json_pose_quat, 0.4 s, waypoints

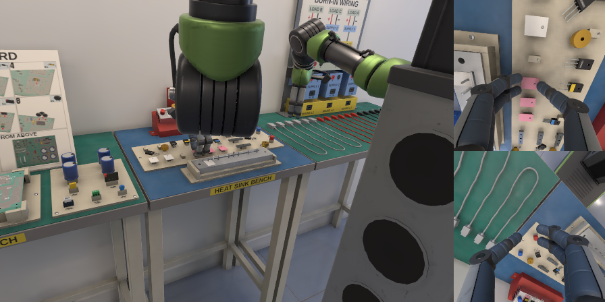R 446 -253 112, 0 0 -100, -71 71 0, 23, tips 0 -21 145, 12 20 146, -12 20 146. L 473 68 25, 0 0 -100, 100 0 0, 23, tips 0 21 146, 12 -20 147, -12 -20 147. Base. Camera -227 386 392, 77 -46 -43, -48 -87 7
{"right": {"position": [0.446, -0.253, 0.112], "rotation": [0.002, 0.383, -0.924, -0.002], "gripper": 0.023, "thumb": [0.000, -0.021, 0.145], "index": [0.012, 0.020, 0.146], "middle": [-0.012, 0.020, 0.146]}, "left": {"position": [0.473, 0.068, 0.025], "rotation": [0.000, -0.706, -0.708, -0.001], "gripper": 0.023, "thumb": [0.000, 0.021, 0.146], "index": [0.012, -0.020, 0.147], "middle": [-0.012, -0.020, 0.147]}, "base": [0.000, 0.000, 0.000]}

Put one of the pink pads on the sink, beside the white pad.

{"right": {"gripper": 0.024}, "left": {"gripper": 0.010, "thumb": [0.000, 0.012, 0.146], "index": [0.012, -0.017, 0.147], "middle": [-0.012, -0.012, 0.147]}}
